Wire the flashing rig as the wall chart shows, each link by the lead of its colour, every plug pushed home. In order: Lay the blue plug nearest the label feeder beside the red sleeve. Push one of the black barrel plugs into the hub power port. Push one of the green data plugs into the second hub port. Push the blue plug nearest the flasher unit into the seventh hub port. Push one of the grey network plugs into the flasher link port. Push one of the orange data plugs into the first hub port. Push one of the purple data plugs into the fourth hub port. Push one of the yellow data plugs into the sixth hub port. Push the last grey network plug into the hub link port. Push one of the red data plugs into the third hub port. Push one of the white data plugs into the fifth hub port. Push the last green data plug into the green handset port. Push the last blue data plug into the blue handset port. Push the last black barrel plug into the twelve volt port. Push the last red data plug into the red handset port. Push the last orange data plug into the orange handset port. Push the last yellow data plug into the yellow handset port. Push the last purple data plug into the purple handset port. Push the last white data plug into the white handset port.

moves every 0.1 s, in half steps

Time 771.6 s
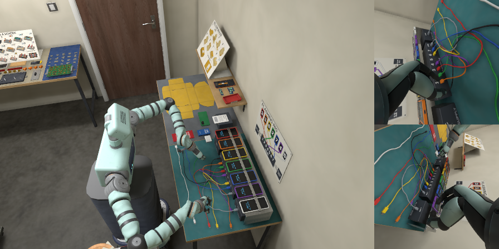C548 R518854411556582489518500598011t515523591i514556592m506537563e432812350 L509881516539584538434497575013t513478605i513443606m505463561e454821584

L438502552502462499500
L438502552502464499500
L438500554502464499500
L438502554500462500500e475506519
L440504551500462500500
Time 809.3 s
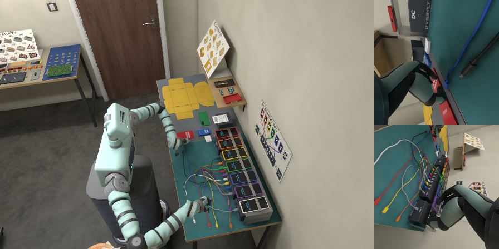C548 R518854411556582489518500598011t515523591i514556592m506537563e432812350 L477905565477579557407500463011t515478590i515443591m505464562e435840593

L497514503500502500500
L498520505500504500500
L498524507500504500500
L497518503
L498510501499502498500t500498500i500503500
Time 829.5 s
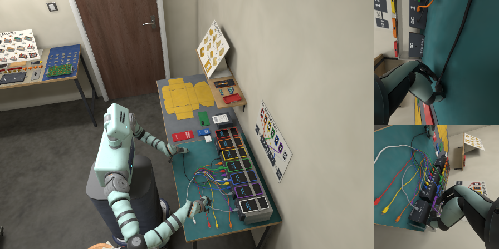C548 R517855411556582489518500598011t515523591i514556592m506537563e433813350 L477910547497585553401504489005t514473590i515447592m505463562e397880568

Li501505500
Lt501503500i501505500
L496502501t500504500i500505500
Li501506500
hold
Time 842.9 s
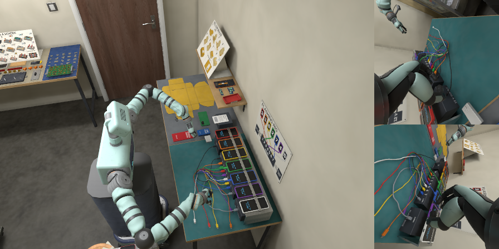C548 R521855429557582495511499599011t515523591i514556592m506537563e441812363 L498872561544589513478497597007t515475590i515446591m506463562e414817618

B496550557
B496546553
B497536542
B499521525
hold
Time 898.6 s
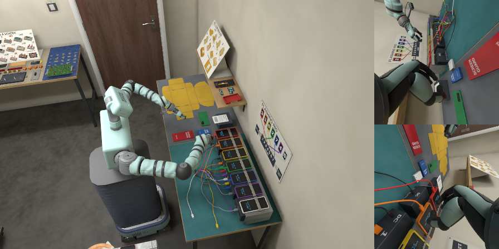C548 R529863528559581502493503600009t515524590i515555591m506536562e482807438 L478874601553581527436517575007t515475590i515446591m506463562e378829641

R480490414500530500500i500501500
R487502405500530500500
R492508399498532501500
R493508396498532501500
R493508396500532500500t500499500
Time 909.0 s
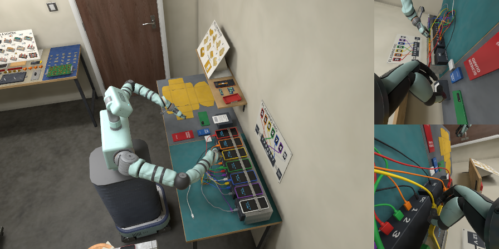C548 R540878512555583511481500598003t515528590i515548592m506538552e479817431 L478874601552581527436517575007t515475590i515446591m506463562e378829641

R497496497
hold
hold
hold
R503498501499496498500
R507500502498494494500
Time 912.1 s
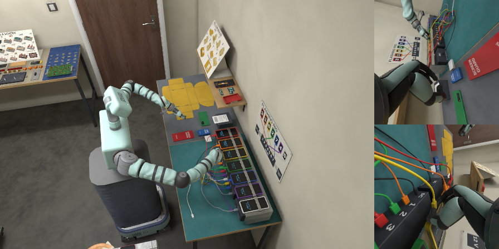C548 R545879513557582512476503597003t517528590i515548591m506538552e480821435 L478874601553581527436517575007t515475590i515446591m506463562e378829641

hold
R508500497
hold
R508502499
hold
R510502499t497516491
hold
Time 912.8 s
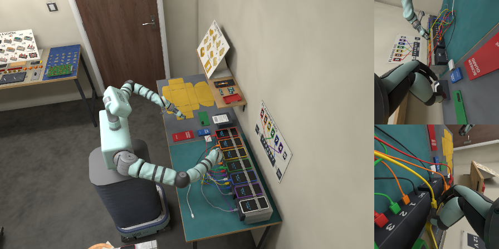C548 R545879513557582512476503597003t517528590i515548591m506538552e480822436 L478874601553581527436517575007t515475590i515446591m506463562e378829641

hold
hold
hold
hold
R501500497
R499500496t499512494i503488493
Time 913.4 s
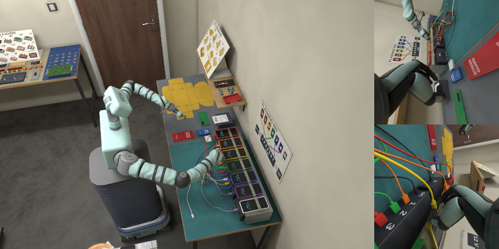C548 R546879513557582512476503597003t515528590i515548591m506538552e480822436 L478874601553581527436517575007t515475590i515446591m506463562e378829641

Rt500504498i501495498
Rt500499500i500501500
R499498496t501498500
Ri500502500
R499498498t500497500i500502500
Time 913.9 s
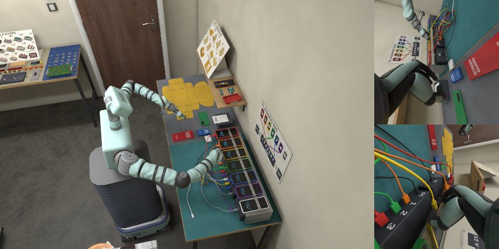C548 R546879513557582511476503597006t516526589i515550591m506538552e480821435 L479874601552581527436517575007t515475590i515446591m506463562e378829641

Rt500497500i500503500
hold
Rt500498500
hold
Rt499499500
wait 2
R495492498
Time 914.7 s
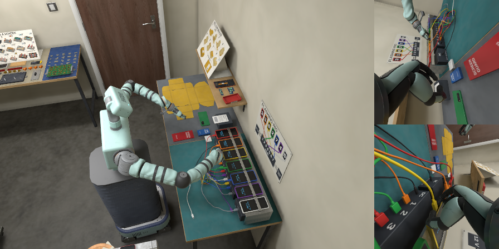C548 R546879513557582511476503597010t515522589i515553591m506538552e480822435 L478874601552581527436517575007t515475590i515446591m506463562e378829641

R492484496e503484497
R486472496500502500500t500501500i500501500m500500502
R477460495500506500500t500501501m500499505
R464446489500510500500t500501501m500498506
R453438483500514500500t499501501i499501500m499499508
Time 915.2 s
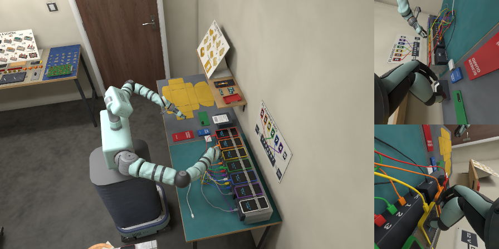C548 R541871511558581509481503598009t515523590i515554591m506536557e479811430 L479874601552581527436517575007t515475590i515446591m506463562e378829641

R452446466500518500500
R453460447500524500500
R461480427500528500500t500502499i500497499m500501500
R468498410500530500500t500502500i500499500m500501500
R473510401500532500500t500503499i500498499
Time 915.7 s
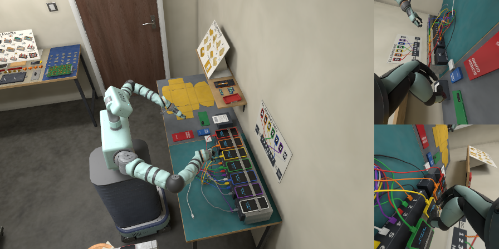C548 R530863495559581495505503600007t514525590i515553591m505536561e471799414 L478874601553581527436517575007t515475590i515446591m506463562e378829641

R478512397500532500500t500501500i500499500m500500501
R478512397500532500500t500501499i500498499
R478512397500532500500t500500501i500499501
R481514400500532500500t500501500i500499500
R487518403500532500500t501504499i501496499m500500498
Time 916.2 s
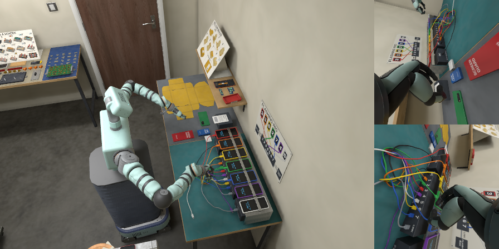C548 R524867466555580478535502594005t514527590i515553591m505536562e457801397 L478874601553581527436517575007t515475590i515446591m506463562e378829641

R501526408499532498500t501500500i500499500m500501500
R519534417499530498500t500499501i500500501m500500501
R538544427500530500500
R553552434499530498500i500501500
R558554437499530498500
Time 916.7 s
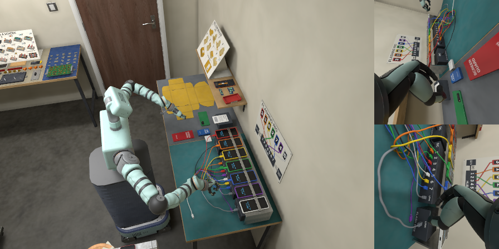C548 R531878443547580463561501579005t515527591i515552592m505536562e454806393 L478874601552581527436517575007t515475590i515446591m506463562e378829641

R559556441499528498500e527540522
R557554450499526498500
R552554460499522498500
R546552475499516498500
R541550490499514498500
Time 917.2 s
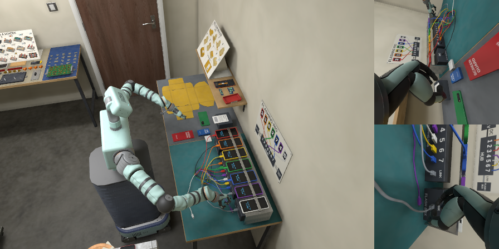C548 R546894429538580454577501564005t515527591i515552591m505536563e461818401 L478874600552581527436517575007t515475590i515446591m506463562e378829641

R532542501499510498500
R524534506499506498500
R515524507
R510514505
R503504503
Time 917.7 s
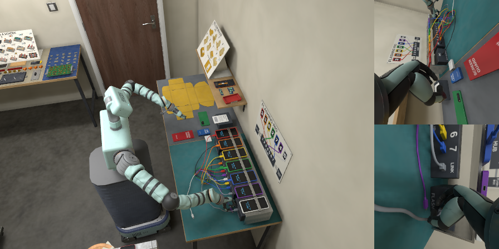C548 R553903430536580451580500559005t515526591i515552591m505536563e465826408 L479874601552581527436517575007t515475590i515446591m506463562e378829641

hold
hold
hold
R500498500500502500500t500500499
hold
R498496501e495516498
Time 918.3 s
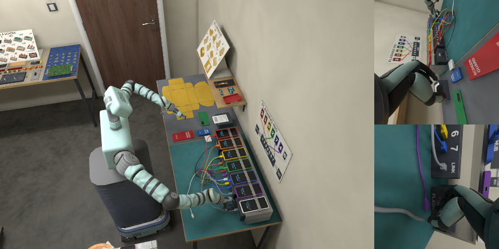C548 R553904430536580451581500559005t514526590i515552591m505536563e465827408 L478874601552581527436517575007t515475590i515446591m506463562e378829641

Rt500501500e485534493
Re479544495
Re478548497
Re477552502
Ri499500500e477554506
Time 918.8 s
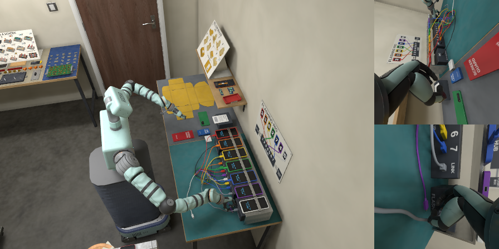C548 R553904430535580451581500559005t514527590i515552591m505536563e460838407 L478874601552581527436517575007t515475590i515446591m506463562e378829641

R500496500e476554511
Rt501500500e476556515
Re478558523
R500498500499500498500e478554527
Re487536522
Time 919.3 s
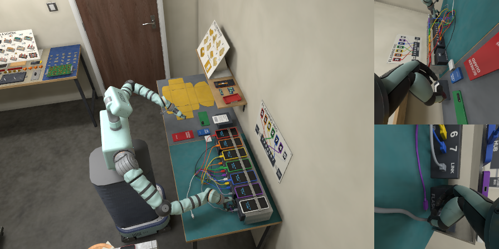C548 R553903430535580451581500559004t515527590i515552591m505536563e453853411 L478874601552581527436517575007t515475590i515446591m506463562e378829641

R498498501i499501501
hold
hold
R494502513t500500501
R490506527
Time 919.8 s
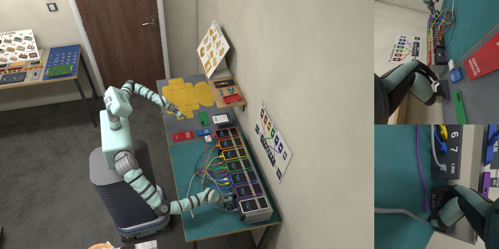C548 R553904431536580451581500559005t515527590i515553592m505536563e452855412 L479874600552581527436517575007t515475590i515446591m506463562e378829641

R492516526i500500499
R497524516
R501522508
R499516504500502500500t500500499
R496508501502506499500
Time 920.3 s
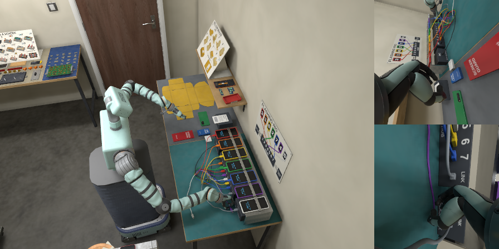C548 R552910436535579451581500559005t515527591i515552591m505536563e452859416 L479874601552581527436517575007t515475590i515446591m506463562e378829641

R493502498503512501500
R490500497503518501500
R489500498503522501500i500499500
R489500498503524501500t500499501
R490500495503522503500t500497501i500500501
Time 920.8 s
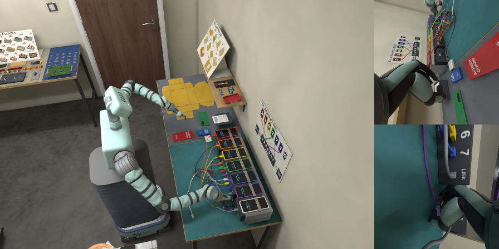C548 R550910435526581448590499544005t515527590i515553592m505536563e451862420 L478874601552581527436517575007t515475590i515446591m506463562e378829641

R492500494501512502500i500500501
R494500494498502501500t500494501i500502500
R497502492497494499500i500502500
R499502492497490499500t500495500i500503499
R500500489497488499500t500495501i499504500
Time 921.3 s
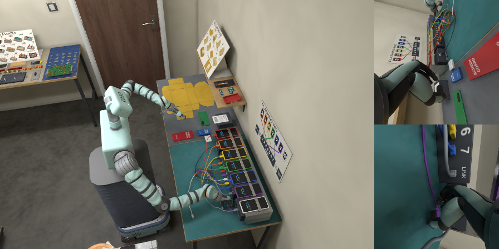C548 R550910434525581447590500543010t514523590i515555591m505536563e451862420 L478874601553581527436517575007t515475590i515446591m506463562e378829641

R502500489497486499500
R505500485497484499500t500497501
R507502485497484499500i500499500
R507500483497486499500t500501500i500497499m500500499
R504500486497490499500t500507499i501494498m500500498
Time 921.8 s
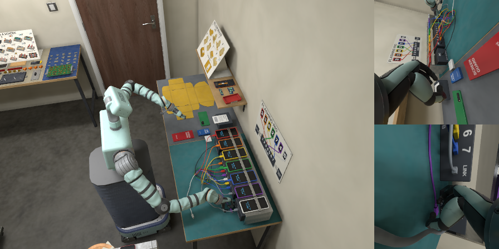C548 R551910432533579449584500555014t514520590i514557591m505536562e451859416 L478874601553581527436517575007t515475590i515446591m506463562e378829641

R501500491499494498500t501511497i502491496m500500497
R501500496i501492497m500500497
Rt501504499i501496499m500500497
Rt501500501i500501502m500500497
Rt500496502i499504503
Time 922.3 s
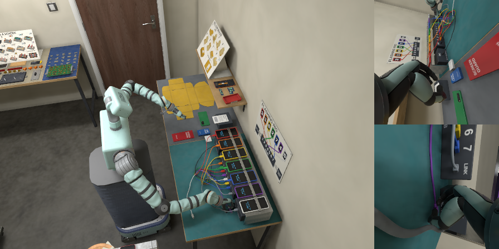C548 R552911431535579450582500557003t514528589i516551589m505536558e451858415 L478874601553581527436517575007t515475590i515446591m506463562e378829641

Rt500497502i499503503m500501499
Ri499502502m500500502
R499500496500496500500
R501500496500494500500m500500503
R500502494
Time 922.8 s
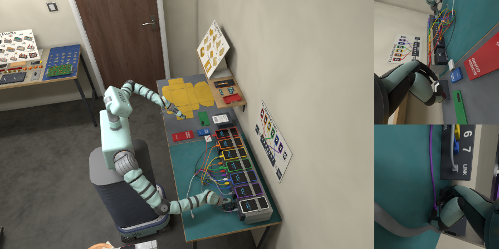C548 R552910431537579451581499559006t514526590i515552591m505536559e451858414 L478874601553581527436517575007t515475590i515446591m506463562e378829641

R500502494502498499500t501504499i501497499
R500500494503498497500t501510496i501491496m500500499
R500500494502498495500t502515493i503486493m500500497
Rt502515493i503486493
R499498498m500500497
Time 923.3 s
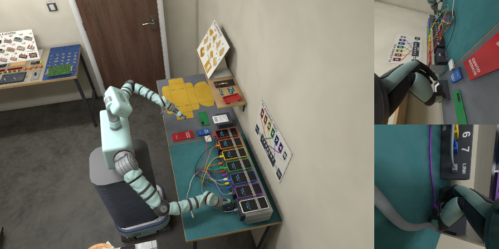C548 R552910430539579453580496560002t514528589i515550590m505537557e450858413 L478874601552581527436517575007t515475590i515446591m506463562e378829641

Rt502516492i503486492
R499498498i503485491m500500498
Rt503517491m500500498
hold
hold
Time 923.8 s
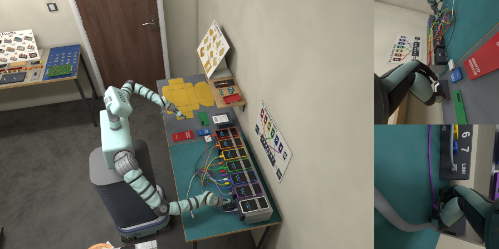C548 R552910430539579453580496560002t514529590i516550591m505537554e450858413 L478874601552581527436517575007t515475590i515446591m506463562e378829641

R497498499m500501499
R494494502499500503500
R489490506497500503500
R484486510497500503500t502513493i502487493m500501499
R478486514499498503500t502509496i501491496
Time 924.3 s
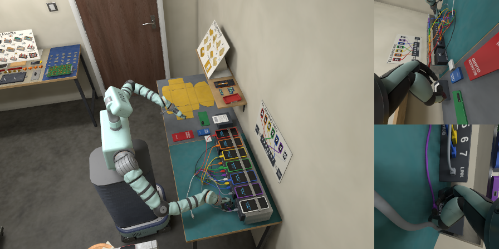C548 R550909432538579451580499560003t514529590i515550591m505538553e450858412 L479874601552581527436517575007t515475590i515446591m506463562e378829641

R473484518500496500500t501508496i501492496
R471484519500494500500
R470482517500492500500t501510495i501491495
R469474513500490500500t502512494i502490494
R466468512501486502500t502510495i502491495
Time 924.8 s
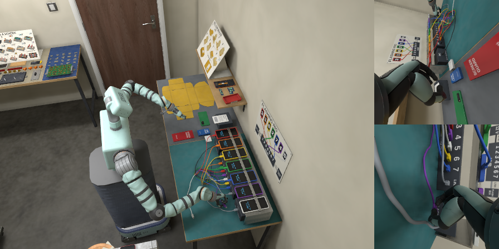C548 R542903437541579454575500566003t514528591i515549591m505538553e444858407 L479874601552581527436517575007t515475590i515446591m506463562e378829641

R467458508500480500500t501511494i502490495
R467452503500476500500t502513493i503488494
R473452501500474500500t502515492i503487492
R481456500500472500500t502516491i503485491
R492462501501468502500t503518489i504484489
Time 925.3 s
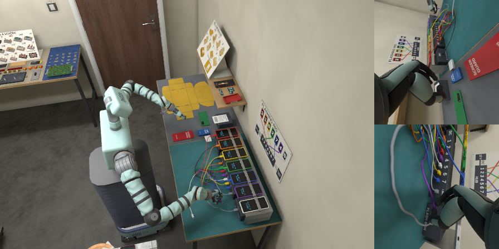C548 R535892439551578465556500583003t515529591i515549592m505538553e441846395 L478874601553581527436517575007t515475590i515446591m506463562e378829641

R501470502501466502500
R507472502500464500500
R510474499500464500500t502518489
R511474496503466501500
R513472495502466499500
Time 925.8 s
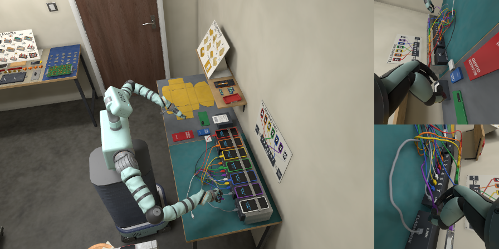C548 R538886439559579484526500597002t515529591i515549591m505538553e446829391 L479874601552581527436517575007t515475590i515446591m506463562e378829641

R514472497500464500500
R511474500500464500500t501516490i503486491
R511474502502464499500t501515492i503487492
R513474502500466500500t501516491i503486491
R518478504501472502500t502518489i503484489
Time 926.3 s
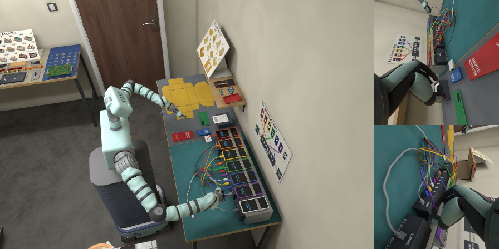C548 R542879440561579504493500600002t515529591i515549591m505538553e450832394 L478874600552581527436517575007t515475590i515446591m506463562e378829641

R525484506500478506500
R532488506498484507500t502516491i503485491
R535492509498490507500t501511494i501489494
R531496508498494507500t501509495i501491495
R524498508t501511494i502490494
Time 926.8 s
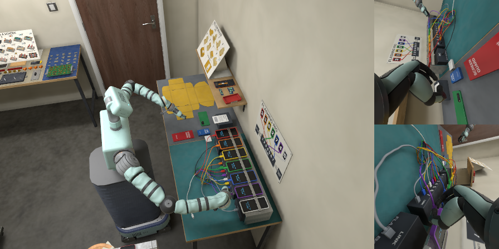C548 R551878443555583512481499598002t514529591i515549592m505538553e462833406 L479874601552581527436517575007t515475590i515446591m506463562e378829641

R517500505t501509495i502491495
R509500501t501508496i502492496
hold
R500496500
hold
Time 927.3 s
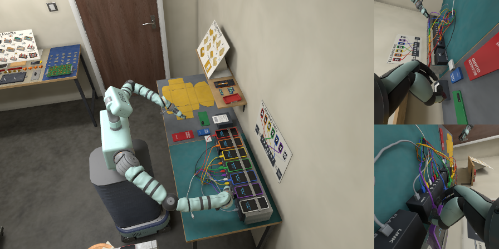C548 R553879443555583511481500598002t515529591i516549592m505538553e465833410 L478874600552581527436517575007t515475590i515446591m506463562e378829641

hold
R498496501500498506500
R500494500500496513500
R503494501
R503494501
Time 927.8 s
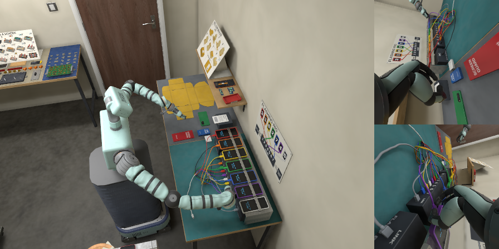C548 R554878443550586512479498598002t515529591i517549592m505538553e468832413 L479874601552581527436517575007t515475590i515446591m506463562e378829641

R503496501498498501500
R504498501496498499500t502510495i501490494
R504498501496498499500t502512494i501489493
R505498502497498499500t502514493i501487492
Rt502515492i501486491
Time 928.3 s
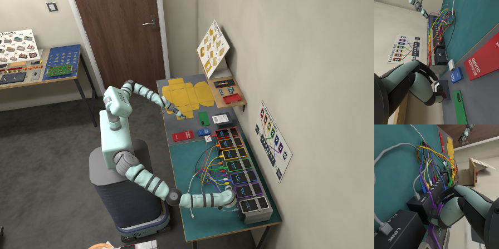C548 R555878443550586511477501597002t516529591i517549592m505538553e469831416 L478874600553581527436517575007t515475590i515446591m506463562e378829641

Rt502517491i502484490
Rt501518490i502484489
hold
hold
R503500501498500501500
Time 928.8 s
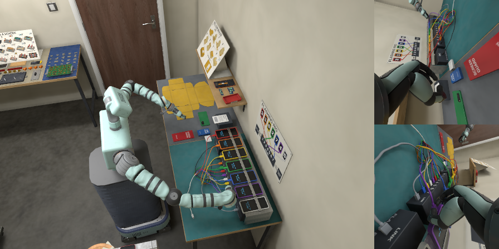C548 R555878443550586511477501597002t516529591i516549592m505538553e469831416 L478874600553581527436517575007t515475590i515446591m506463562e378829641

R504500501498498501500
R506500500497498499500
R507500502
R507500502
R509500501
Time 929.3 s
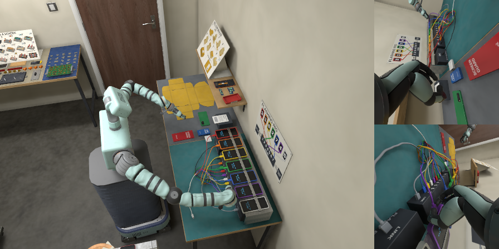C548 R555878443550586510476503597002t516529591i516549592m505538553e470831417 L478874601553581527436517575007t515475590i515446591m506463562e378829641

R509500501
R510500503
hold
R507498502
R509498501
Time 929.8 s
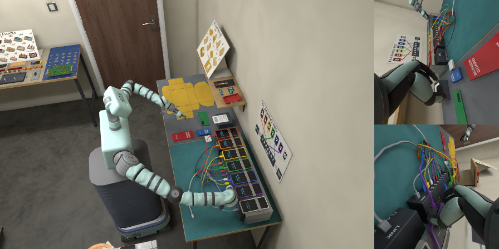C548 R556878443550586510476503597002t517529591i516549592m505538553e471830419 L478874601553581527436517575007t515475590i515446591m506463562e378829641

hold
R509500501
R507498502
hold
hold
hold
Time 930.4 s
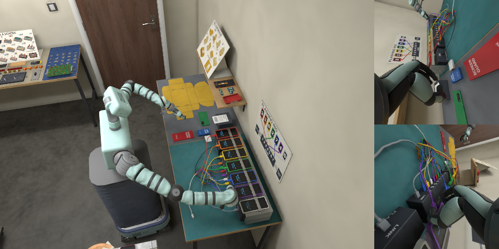C548 R557878444550586510476503597002t517529590i516550592m505538553e472830421 L478874601553581527436517575007t515475590i515446591m506463562e378829641

R502498499
R497498499t499513493i501487492
Rt500505498i501495498
R497498499t500499500i499500500
Rt500498500i499501500
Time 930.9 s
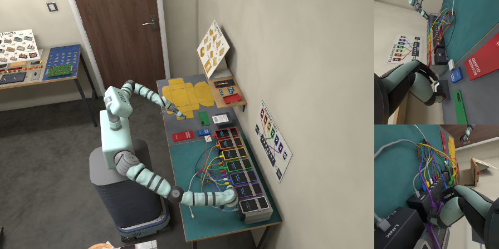C548 R557878444550586510477503597003t517529590i517550592m505538553e471830419 L479874601552581527436517575007t515475590i515446591m506463562e378829641

Rt500497500i500502500
Rt500497500i500502499
Rt500497500i499503500
R496498499t500498500
Rt499499500i499502500m500499502
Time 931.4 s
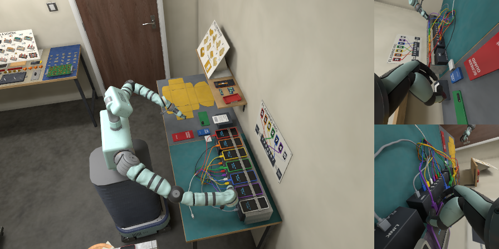C548 R557879444550586510477503597008t517525590i516554592m505538553e471830419 L479874601552581527436517575007t515475590i515446591m506463562e378829641

Rt498499500i499501500m500499505
hold
Ri499500500m500500505
Rt499500500m500500505
hold
